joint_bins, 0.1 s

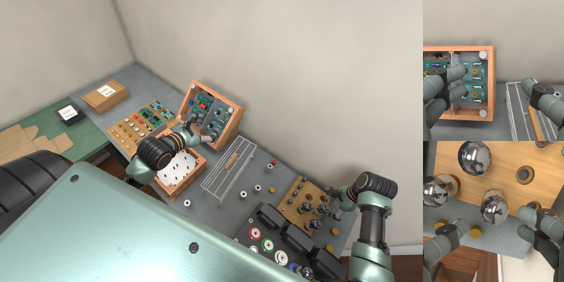R joints 13 13 82 13 -95 -5, 488 -326 945, 0 0 -100, 100 5 0, 51, tips 0 -35 145, 12 33 146, -12 34 147. L joints -26 16 140 14 -44 85, 472 219 1192, 90 -20 -38, -25 -96 -10, 59, tips 0 39 146, 12 -37 147, -12 -37 147. Torso joints 931. Base. Camera 117 31 1681, 50 24 -83, 43 -90 0

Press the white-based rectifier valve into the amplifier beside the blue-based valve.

128 128 128 128 128 128 105 128 128 128 128 128 128 128 128 128 128 128 128 128 128 128 120 128 128 128 128 128 128 128 128 128 128 128 128 128
